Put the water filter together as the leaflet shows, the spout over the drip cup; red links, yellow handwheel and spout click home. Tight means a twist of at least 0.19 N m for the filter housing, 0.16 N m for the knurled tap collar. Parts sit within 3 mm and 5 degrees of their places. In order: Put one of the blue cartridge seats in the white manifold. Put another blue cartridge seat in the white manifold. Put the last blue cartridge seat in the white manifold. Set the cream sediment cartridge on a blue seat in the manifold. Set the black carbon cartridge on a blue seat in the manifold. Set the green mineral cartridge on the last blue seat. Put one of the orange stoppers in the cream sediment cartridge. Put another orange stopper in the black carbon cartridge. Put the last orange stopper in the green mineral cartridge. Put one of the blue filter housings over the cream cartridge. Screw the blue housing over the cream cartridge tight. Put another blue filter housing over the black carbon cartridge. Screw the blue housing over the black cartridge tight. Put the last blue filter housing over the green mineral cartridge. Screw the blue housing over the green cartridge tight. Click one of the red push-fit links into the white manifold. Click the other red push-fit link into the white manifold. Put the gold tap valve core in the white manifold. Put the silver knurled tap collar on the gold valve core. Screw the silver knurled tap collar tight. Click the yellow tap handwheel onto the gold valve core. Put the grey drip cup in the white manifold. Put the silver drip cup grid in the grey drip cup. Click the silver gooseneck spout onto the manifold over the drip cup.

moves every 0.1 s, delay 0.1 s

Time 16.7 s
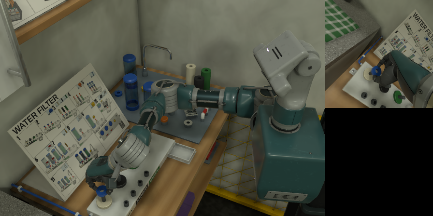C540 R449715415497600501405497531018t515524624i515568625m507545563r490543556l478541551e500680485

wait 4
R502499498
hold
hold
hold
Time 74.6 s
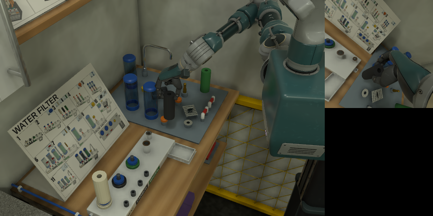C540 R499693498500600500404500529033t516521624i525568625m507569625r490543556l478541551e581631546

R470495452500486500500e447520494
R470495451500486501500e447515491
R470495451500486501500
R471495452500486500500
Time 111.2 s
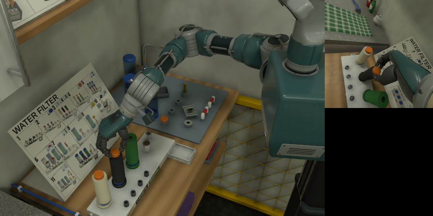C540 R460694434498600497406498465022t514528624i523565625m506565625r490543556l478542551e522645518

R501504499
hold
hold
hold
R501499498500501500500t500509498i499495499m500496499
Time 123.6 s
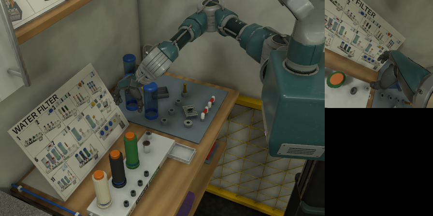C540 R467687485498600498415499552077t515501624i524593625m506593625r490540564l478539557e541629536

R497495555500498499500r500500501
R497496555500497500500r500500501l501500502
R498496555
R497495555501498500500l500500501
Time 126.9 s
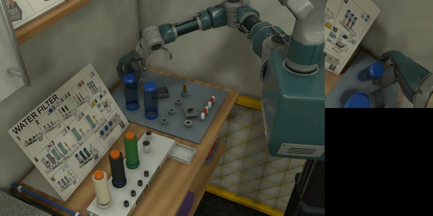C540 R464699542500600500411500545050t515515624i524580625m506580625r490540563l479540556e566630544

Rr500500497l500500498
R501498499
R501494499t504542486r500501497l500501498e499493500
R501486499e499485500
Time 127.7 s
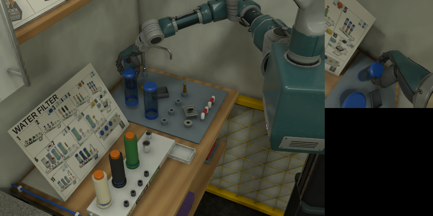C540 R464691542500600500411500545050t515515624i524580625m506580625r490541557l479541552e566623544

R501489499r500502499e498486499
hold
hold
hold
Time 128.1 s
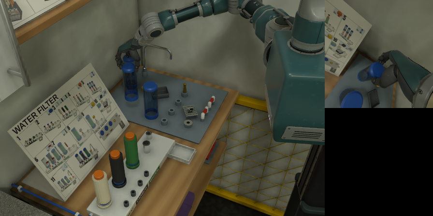C540 R464687542500600500411500545050t515515624i524580625m506580625r490543556l478542551e566617544

hold
R501486495
R501476489500498500500
R499473473500495500500
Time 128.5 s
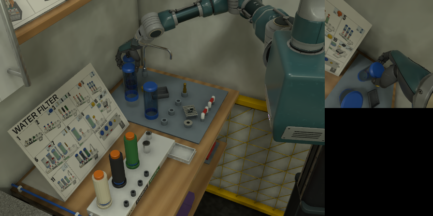C540 R464685541500600500411500545050t515515624i524580625m506580625r490543556l478542551e566617544

R497478458500491500500
R494480448500489500500
R495483446500489499500e484496497
R495484445500488500500e482495497
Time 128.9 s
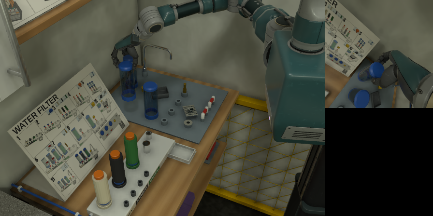C540 R462675524500600500406500533050t515515624i524580625m506580625r490543556l478542551e562615544

R495485445500488500500e480496495
R496485445500488500500e479497494
R495484445500488500500e476495492
R495484445500488500500e473494490
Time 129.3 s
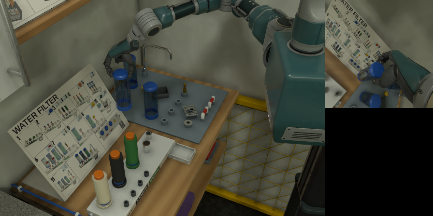C540 R460670504500600500402500518050t515515624i524580625m506580625r490543556l478542551e556614542

R495485446500489500500e471494488
R495484446500489500500e470494486
R495485445500488500500e469494484
R495484445499488500500e470494483
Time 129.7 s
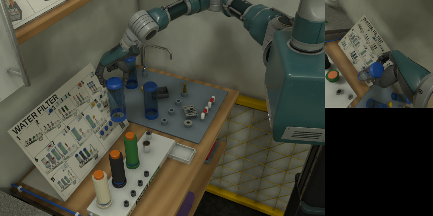C540 R457663481500600500400500502050t515515624i524580625m506580625r490543556l478542551e544611537

R495484446499488500500e470493481
R495484446500488500500e469492478
R495485445500488500500e469492476
R495484445500489501500
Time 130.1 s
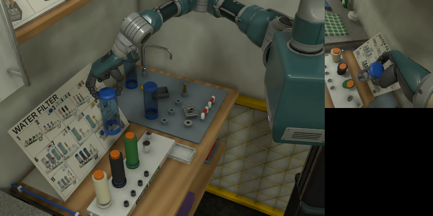C540 R454656456500600500402500482050t515515624i524580625m506580625r490543556l478542551e527607525

R495484446500489501500
R495485446500488500500
R495485446500488500500e473492467
R495485447500489501500e475490465
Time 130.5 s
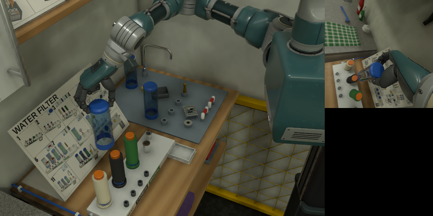C540 R452651436500600500405500468050t515515624i524580625m506580625r490543556l478542551e517605516

R496489450499490501500e478495467
R497502463499492500500e484504476
R499516478500495500500e490511486
R500519491e495511494
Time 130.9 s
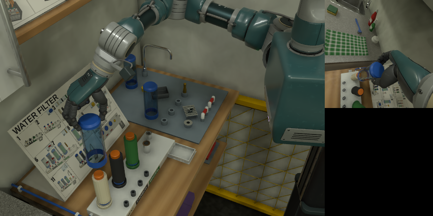C540 R450649415500600500412500453050t515515624i524580625m506580625r490543556l478542551e508604501

R501514497e498507498
R502507498
hold
Rt505542486
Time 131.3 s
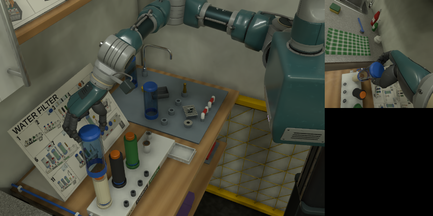C540 R450654414500600500412500453050t515515624i524580625m506580625r490543556l478542551e507606501

hold
hold
R501506499
R501513499499500499500
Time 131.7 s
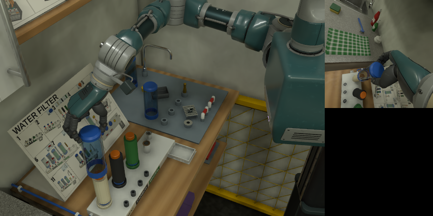C540 R450654414500600500412500453050t517515624i524580625m506580625r490543556l478542551e507606501

R502516499
R501515499
R502516498
R502519498
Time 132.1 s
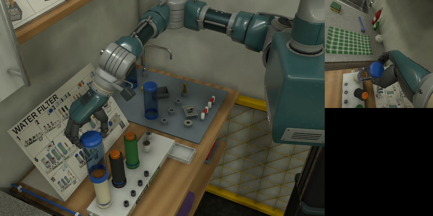C540 R450660414501600499412500453050t517515624i524580625m506580625r490543556l478542551e507609501

R501524498
R501531499e499515498
R501535499e499515498
R501535499
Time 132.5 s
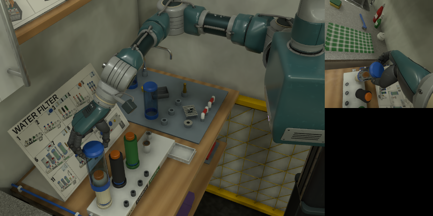C540 R450673414501600499412501453050t517515624i524580625m506580625r490543556l478542551e507616501

R501533499
R501529499
R501521499
R501513499
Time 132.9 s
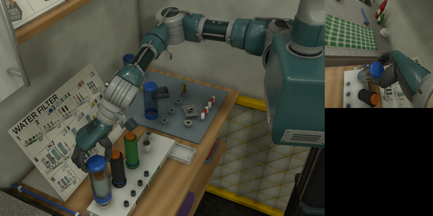C540 R450686414501600499412501453050t517515624i524580625m506580625r490543556l478542551e507623500

hold
R502501498t502542486
hold
R501499499
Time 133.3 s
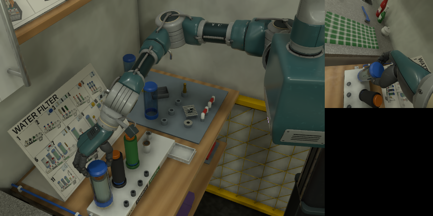C540 R450689414501600499412500453050t516515624i524580625m506580625r490543556l478542551e507625500

hold
hold
R501503499
R501506500501500500500
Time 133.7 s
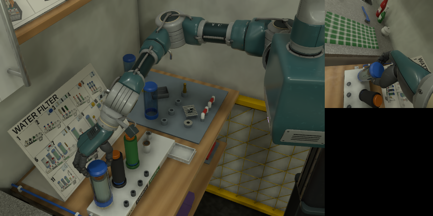C540 R450689414501600499412500453050t516515624i524579625m506580625r490543556l478542551e507625500

R502507500
R501505499
hold
hold
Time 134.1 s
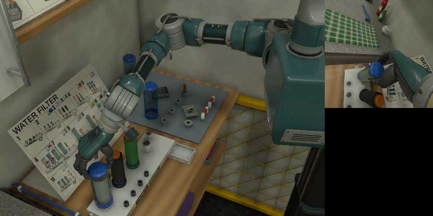C540 R450692414501600500412501453050t516515624i524579625m506580625r490543556l478542551e507626500

R502500499
hold
R502500499500501500500t503539488i497479496m499480494
R501500499500505501500t502534491i498481497m499482495
R500500499500512501500t502531492i498483497m500484495
R500500499501528500500t502528494i498484498m500485496e494505485
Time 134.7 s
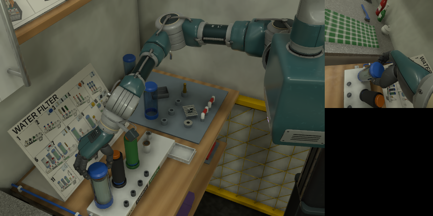C540 R450692414500600500410500457050t515515624i524580625m505580625r490543556l478542551e507627499

R500500498501543500500t502526494i498485498m500486496
R500500498501551500500t501525495i498486498m500487497e487510464
R501500499500553500500t501525495i499487498
R501500499501553500500t501524495i499488498m500488497e489511456
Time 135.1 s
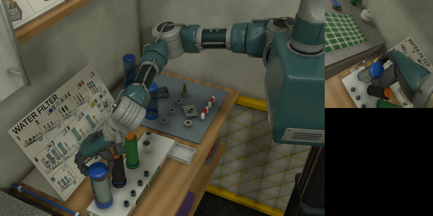C540 R450692414500600500400500507050t515514624i524579625m506580625r490543556l478542551e503630490

R501500499501553500500t502524496
R501500499501553500500t502523496m500489498
R501500499501553500500e495503452
R502501499501552499500e494492451
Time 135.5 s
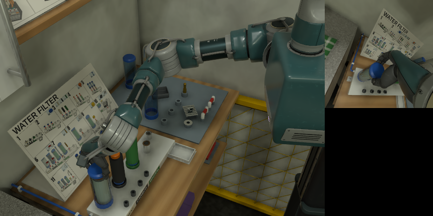C540 R450692414500600499433500575051t514513624i524578625m506579625r490543556l478542551e500636471

R501500499501552500500t503523496i498490499e497492453
R501500499500553500500e500491456
R501501499500549500500e501487458
R501500499500531500500
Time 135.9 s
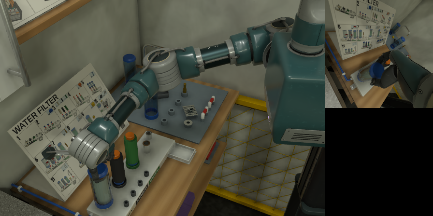C540 R450692414500600500513500599051t515514624i524579625m506580625r490543556l478542551e499631449

R501500499500512500500
hold
hold
Rt502517498i499491499m500491498
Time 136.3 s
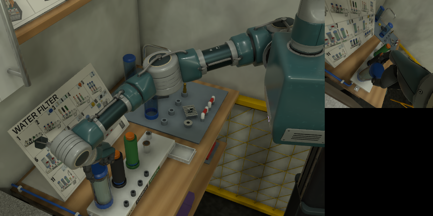C540 R450692414500600500531499595051t515514624i524580625m506580626r490543556l478542551e499630446

R501501499500498500500t501506500i500497500m500497500
R501501499500497500500t500499500i500501500m500501500
R501501499500496500500t500499500i500501500m500501500
R501501500500493501500t499498500i500502500m500502500e498496505
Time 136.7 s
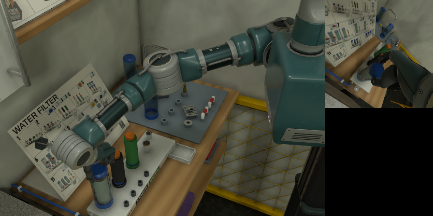C540 R450692414500600501529499596054t516513624i524581626m506581626r490543556l478542551e499630446

R501500500499487501500t499498500i500502500m500502500
R501499500499471500500t499494500i500505500m500505500r500499501l500499501
R502499500500456500500t500494500i500506500m500506500r500499502l500499504
R502498500501448500500i500504500m500504500r500498506l500499503e498494539
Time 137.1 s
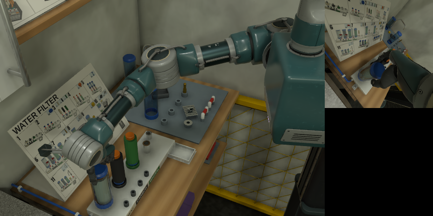C540 R450692413500600500489500599064t515507625i524587626m506587626r490542557l478541553e498627456

R502498500500447500500r500499504l501499506
R501499500500447500500l501499504
R501499500500447500500r500500502l501499504e503483543
R501500500500447500500
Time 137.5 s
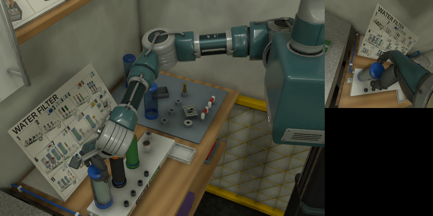C540 R450692414500600500429500570068t515505624i524588626m506588626r490541561l479539558e498625469

R501499500499447500500r500500502
R501500500499447500500r500500502e512490544
R500499500499448500500r500500502
R500499499499450500500r500500502e512487532
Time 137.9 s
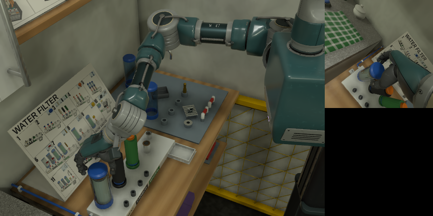C540 R450692414500600501400500491068t515505624i524588626m506588626r490541564l479539559e502618491

R500500499499453500500
R500500499499459500500
R500499499499466500500
R499499499499471500500
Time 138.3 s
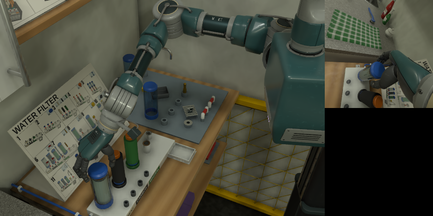C540 R450692414500600501420501440068t515505624i524588626m506588626r490541566l479539559e505614497

R499499499499472500500
R499499499500472501500
R500499499500471501500
R501500499500471500500e503538500
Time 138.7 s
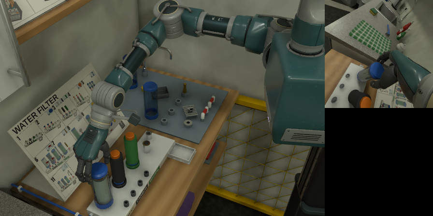C540 R450692414500600501456501410068t515505624i524588626m506588626r490541566l479539559e505617498

R501500498499468500500e502549492
R501501499500460500500
R501501500500453501500
R501500498500449501500
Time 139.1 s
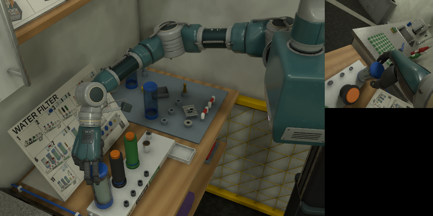C540 R450692414500600500510500400068t515505624i524588626m506588626r490541566l479539559e504632491

R501500498501447501500
R501499497501446501500
R502499498501451500500e488489429
R502499499501470500500
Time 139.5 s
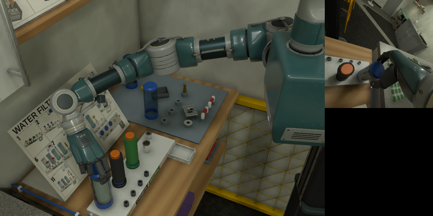C540 R450693414501600499575499434068t515505624i524588626m506588626r490541566l479539559e499632466

R501498500
hold
hold
hold
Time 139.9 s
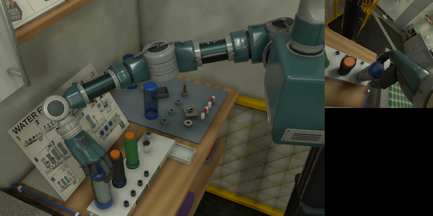C540 R450692414500600499581499441068t515505624i524588626m506588626r490541566l479539559e498631462

Rm500499500
Rt500505500i500496500m500495500
R502499499500502500500
R502499500500503500500i500496500m500495500
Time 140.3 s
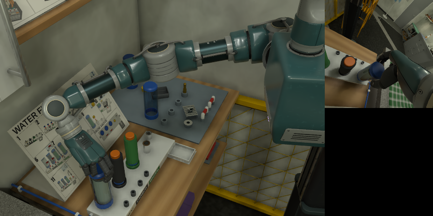C540 R450692414500600500580500440061t515509624i524585626m506584626r490541566l479539559e498631462

R502500500500503500500t500504500i500495500m500495500
R502500499500503500500t500504500m500495500
R502499499500504500500t500504500i500495500m500499500
R502499500500507500500t500499500i500495500
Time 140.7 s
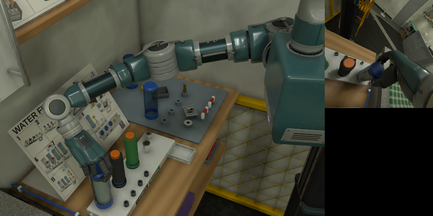C540 R450692414500600500577499436054t515511625i524581626m506581626r490541566l479539559e498631465

R501500500500513500500t500504500i499498500m500496499
R501500500501528500500t501512499i499495499m500492498r500500498l500500498e505502535
R501500500500544500500t502521497i498492498m500489497r500500497
R501499501500552500500t502521497i499491499l501500497
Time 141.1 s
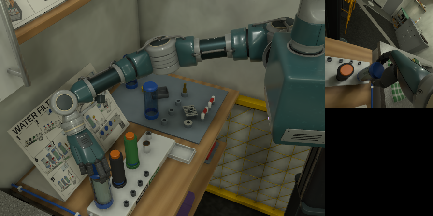C540 R450693414500600501547501412051t515513624i524580625m506579625r490541564l479539558e500632479

R501499501499552500500t502521497i499489499m500489498r500500497e516496552
R501499499499547501500m500488498r500500497l501501497
R502499499499542501500e509479529
R501499499500539500500r500500497l500500498
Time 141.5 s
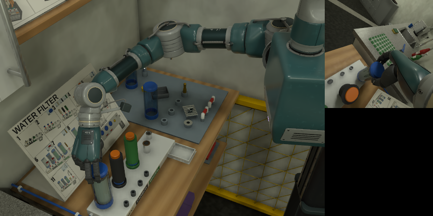C540 R450693414500600500481500402051t515514624i525580625m506580626r490541560l479540555e506627497

R501499499500536500500l500500498
R502499499500533500500e501481506
R502499499500532500500r500501498l500501498e501494503
R502499499500533499500
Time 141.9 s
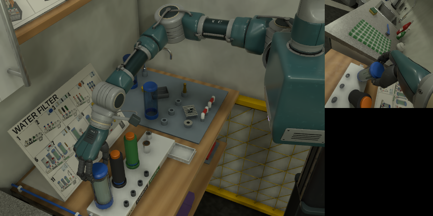C540 R450693414500600500437500423051t515514624i525580625m506580626r490541558l479540553e506620500

R502499499500535500500
R502499498500537500500r499501499l500501499
R502499498501543500500
R502499498501549500500e489513473
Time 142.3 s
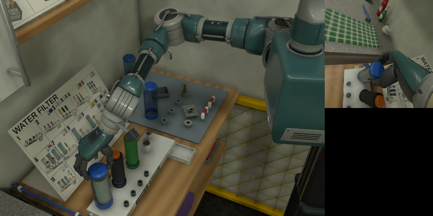C540 R450692414500600500406500467051t515514625i525580625m506580626r490542556l478541551e505623497

R502499498501553500500
R501499498501553500500e486510458
R501499498501554500500
R501499498501554500500
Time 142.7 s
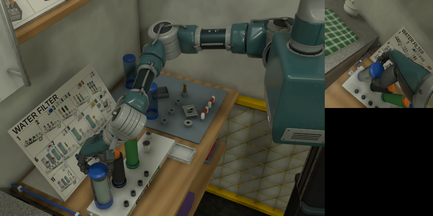C540 R450692414499600499409500541051t515513625i525579625m506579626r490542556l478541551e500628482

R501499498501554499500e493514450
R501499498501554499500
R501499498501554499500t504521496r500501499
R502500498500554499500e501506454
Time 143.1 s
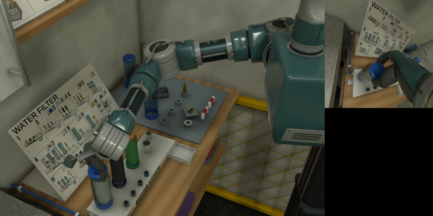C540 R450693414499600499455500589051t513513625i524579625m506579626r490542556l478541551e499633467

R502500499500554499500t506521496e499491454
R502500498500551499500e500483457
R501499498500534499500
R501499498500514499500
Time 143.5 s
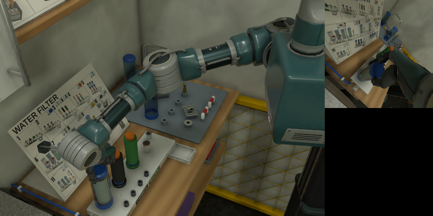C540 R450693414499600500526500597051t515514624i524579625m506579626r490543556l478541551e499631449

R501499499
hold
Rt503517498i498491499m500491498
Rt501506500i499497500m500496500
R501499499500498500500t500499500i500501500m500501500
R501499499499497500500t500499500m500501500
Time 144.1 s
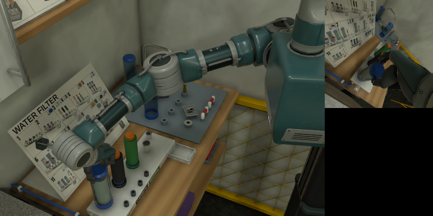C540 R450693414500600501531500595052t515513624i524580626m506580626r490543556l478541551e499631446

R502499499499497500500t500499500i501502500m500502500
R502500499500494499500t500498500i500502500m500502500
R502500499500488499500t500495500i500505500m500504500r500500501l500500501
R502499499500473500500t500494500i500506500m501506500r500498504l500500503e496492518
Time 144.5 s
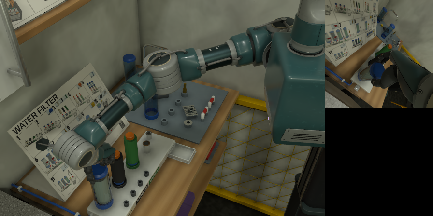C540 R450693414500600500523500597057t515511624i524583626m506583626r490543556l478541551e499630448

R502499500500457500500i500504500r500499503l500499503
R502499501500449500500i499502500m500502499r500498506l501498505e497493539
R502499501500447500500r500499505l500499503
R502499500500447500500r500500504l500500503
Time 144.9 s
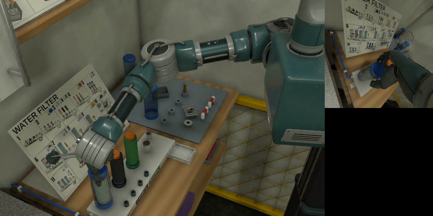C540 R450693413500600500472500596067t515506624i524588626m506588626r490541560l478540555e497627459

R501499499500447500500r500500502l500500502
R501500499500447500500r500500502e506486544
R501499500500447500500r500500502l501500501
R501499500500447500500l501500501e511486543
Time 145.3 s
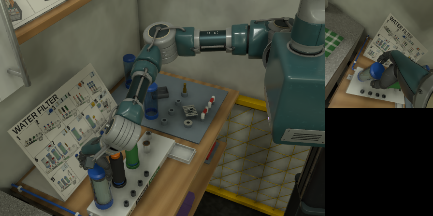C540 R450692414500600500408500540067t515505624i523588626m506588625r490540565l478540558e499621482

R501499500499447500500r500500501
R501500499499449500500l500499501e512488533
R501500499499451499500
R500500499499458500500
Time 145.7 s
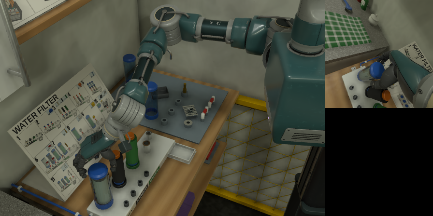C540 R450693414500600501406500466067t515505624i523588626m506588625r490540566l479539559e504615496

R499499499499466500500
R499499499499470500500
R499499499499472500500
R499499499500472500500
